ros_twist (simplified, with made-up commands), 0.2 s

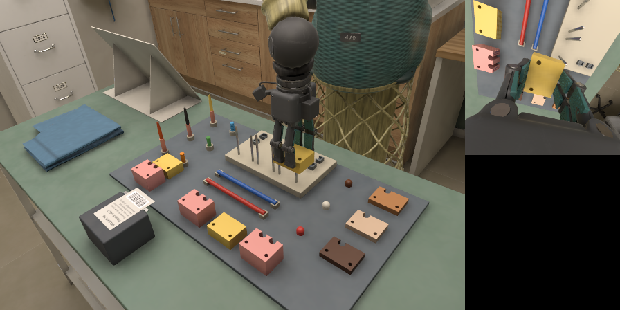R 740 5 167, 0 1 -100, -96 29 0, 54. Base. Camera 1342 215 618, -70 -42 -58, -45 89 -10

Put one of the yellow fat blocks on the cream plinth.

twist: {linear: {x: -0.175, y: -0.076, z: 0.051}, angular: {x: 0.00, y: 0.00, z: 0.00}}
gripper: {position: 0.044}
cmd_vel: {linear: {x: 0.000, y: 0.000}, angular: {z: 0.00}}
